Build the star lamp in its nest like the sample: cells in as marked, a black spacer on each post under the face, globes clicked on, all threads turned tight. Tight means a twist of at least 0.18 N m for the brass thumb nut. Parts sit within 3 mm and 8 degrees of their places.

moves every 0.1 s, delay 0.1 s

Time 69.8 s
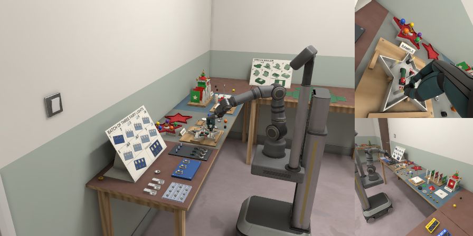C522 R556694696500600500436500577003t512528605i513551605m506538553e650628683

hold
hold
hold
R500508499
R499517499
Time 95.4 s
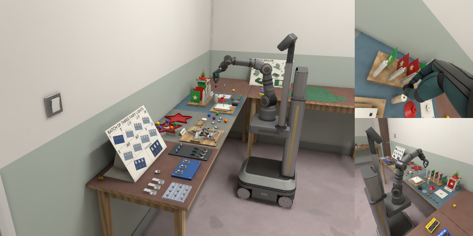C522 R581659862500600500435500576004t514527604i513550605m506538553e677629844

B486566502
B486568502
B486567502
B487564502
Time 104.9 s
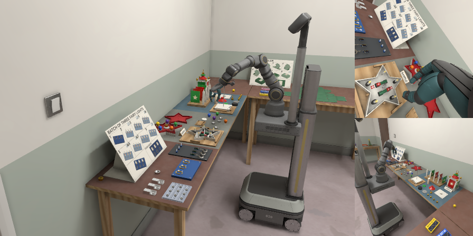C522 R562650715500600500400500492012t513522604i513557606m505536562e645599773

R500477501e500477500
R500477501e500477500
R500477501e500477500
R500477501e500477501
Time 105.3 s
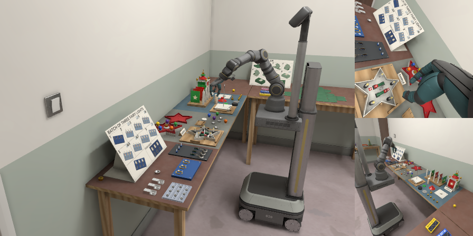C522 R562642715500600500400500492012t513522604i513557606m505536562e645590773

R500480501e500477501
R500485501e499479501
R500491501e500487500
hold
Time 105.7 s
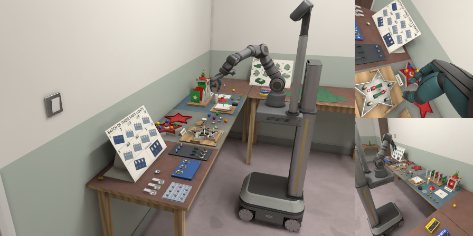C522 R562634715500600500400500492012t513522604i513557606m505536562e645582773

hold
hold
B502496500
B505489500
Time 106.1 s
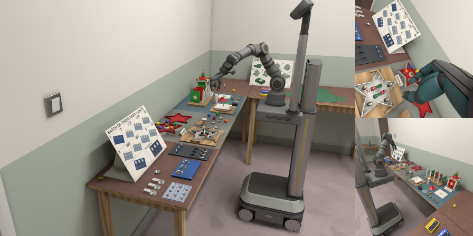C522 R562634714500600500400500492012t513522604i513557606m505536562e645580773

B510481500
R500499504 B514473500
B518465500
B521458499
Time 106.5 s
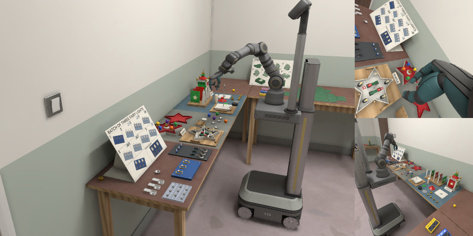C522 R561634723500600500400500492012t513522604i513557606m505536562e644580782

B524452499
B526447500
B529443500
B530440500
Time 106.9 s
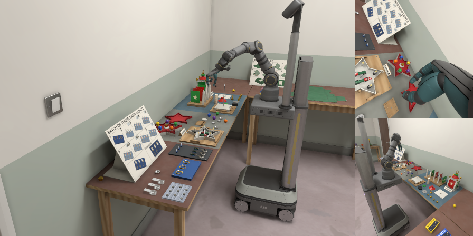C522 R558634745500600500400500493012t513522604i513557606m505536562e642580804

B531438500
B532437499
B532438499
B530440500
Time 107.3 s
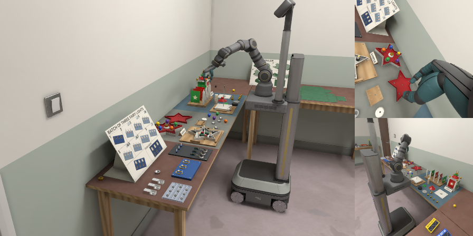C522 R555634775500600500400500493012t513522604i513557606m505536562e638580834

B529442500
B527446499
B525451499
B522457500
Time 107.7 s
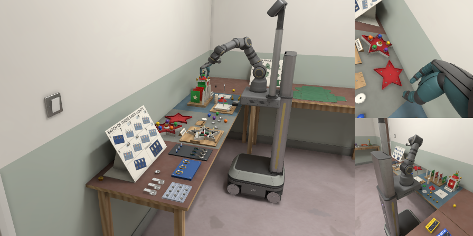C522 R551634803500600500400500493012t513522604i513557606m505536562e634580861

B518463500
B514471500
B510479500
B507487500
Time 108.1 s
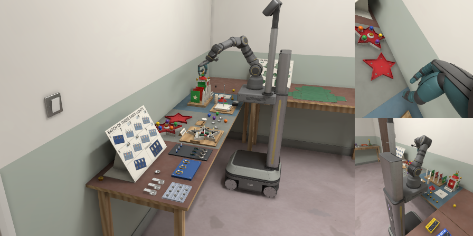C522 R549634822500600500400500493012t513522604i513557606m505536562e632580880

hold
hold
hold
hold
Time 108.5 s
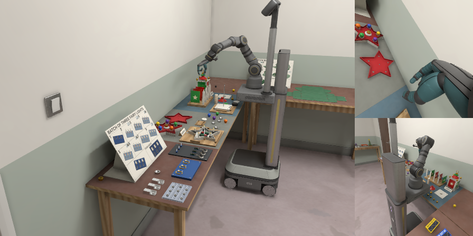C522 R548634825500600500400500493012t513522604i513557606m505536562e632580883

hold
R504501516t500497500i500503500
R509503531t500496500
R514505549500502500500
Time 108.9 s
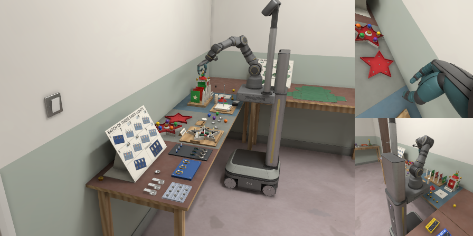C522 R549634826500600500400500493012t513522604i513558606m505536562e633580884

R516507557500504500500
R515507554500506500500e539486502
R513506545500506500500e533490494
R511504539500507499500e528492487
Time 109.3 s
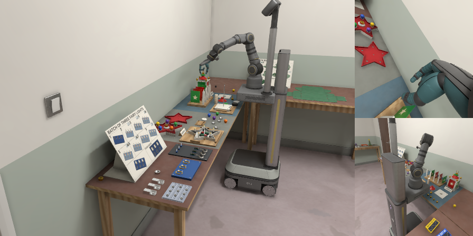C522 R554636845499600500400499497017t512518604i513560606m505536562e648574887

R511506540500507499500e523495494
R513507547500509499500e518499516
R515507556500510500500
R517506563500512500500
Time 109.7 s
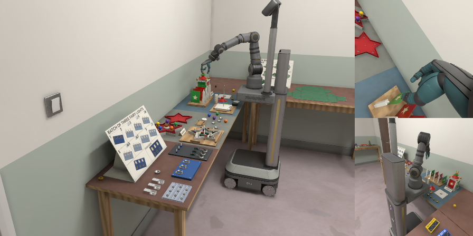C522 R559639860500600500400500506017t512518604i513560606m505536562e657572886

R518507567500514500500
R519508570500516500500
R520509571500517500500
R520509571500517499500
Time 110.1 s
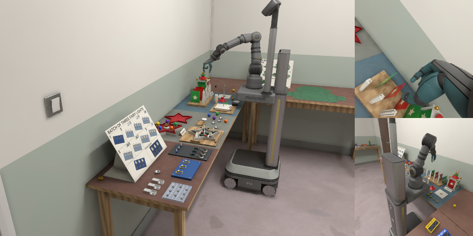C522 R565642885500600499403500523017t512518604i513560606m505536562e665574899

R520509570500517499500
R520509570501517499500
R520510571501518500500e510501498
R520509570501518500500
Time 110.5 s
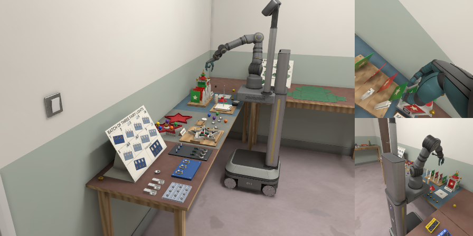C522 R572645911500600499410500544017t512518604i513560606m505536562e672576904

R519509570500518500500
R519509570500518500500
R519509571501518500500
R520509570501518499500e491504512
